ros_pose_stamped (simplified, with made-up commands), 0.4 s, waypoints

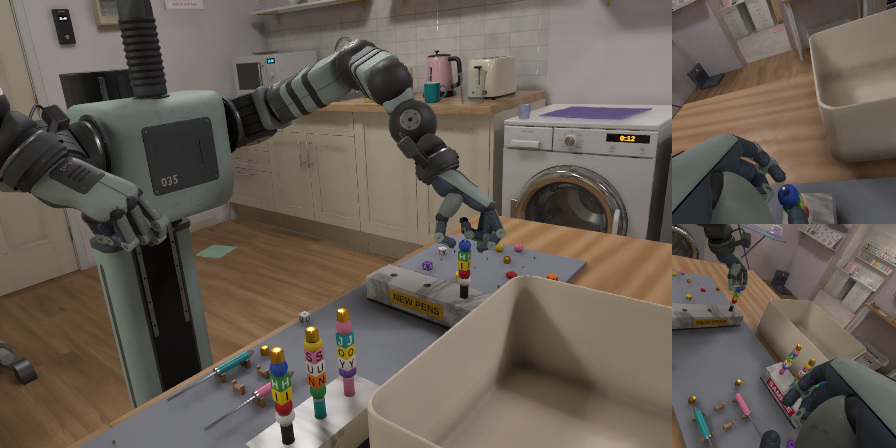R 470 -274 221, -14 32 -94, 91 41 0, 16, tips 14 19 90, 14 59 92, 5 36 63, -8 34 55. L 666 94 127, 10 -42 -90, -86 -49 14, 16, tips 14 -19 91, 14 -59 92, 6 -37 62, -8 -34 55. Base. Camera 1002 -510 410, -66 68 -32, 74 67 -8
right_pose: {position: {x: 0.4702, y: -0.2735, z: 0.2212}, orientation: {x: -0.534, y: -0.827, z: -0.097, w: 0.148}}
right_gripper: {position: 0.0160}
right_thumb: {thumb_x: 0.0142, thumb_y: 0.0193, thumb_z: 0.0902}
right_index: {index_x: 0.0140, index_y: 0.0595, index_z: 0.0920}
right_middle: {middle_x: 0.0053, middle_y: 0.0363, middle_z: 0.0626}
right_ring: {ring_x: -0.0083, ring_y: 0.0340, ring_z: 0.0554}
left_pose: {position: {x: 0.6665, y: 0.0942, z: 0.1267}, orientation: {x: 0.851, y: -0.476, z: 0.148, w: 0.164}}
left_gripper: {position: 0.0165}
left_thumb: {thumb_x: 0.0141, thumb_y: -0.0191, thumb_z: 0.0905}
left_index: {index_x: 0.0142, index_y: -0.0594, index_z: 0.0919}
left_middle: {middle_x: 0.0055, middle_y: -0.0370, middle_z: 0.0619}
left_ring: {ring_x: -0.0082, ring_y: -0.0340, ring_z: 0.0551}
base: {forward: 0.0000, left: 0.0000, turn_left: 0.000}

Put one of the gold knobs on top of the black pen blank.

right_pose: {position: {x: 0.4702, y: -0.2740, z: 0.2211}, orientation: {x: -0.534, y: -0.827, z: -0.097, w: 0.148}}
right_thumb: {thumb_x: 0.0144, thumb_y: 0.0198, thumb_z: 0.0909}
right_middle: {middle_x: 0.0053, middle_y: 0.0363, middle_z: 0.0627}
right_ring: {ring_x: -0.0083, ring_y: 0.0340, ring_z: 0.0547}
left_pose: {position: {x: 0.6506, y: 0.1427, z: 0.1284}, orientation: {x: 0.851, y: -0.476, z: 0.148, w: 0.164}}
left_gripper: {position: 0.0130}
left_thumb: {thumb_x: 0.0141, thumb_y: -0.0222, thumb_z: 0.0900}
left_index: {index_x: 0.0142, index_y: -0.0563, index_z: 0.0903}
left_middle: {middle_x: 0.0055, middle_y: -0.0369, middle_z: 0.0614}
base: {forward: 0.0000, left: 0.0001, turn_left: 0.000}
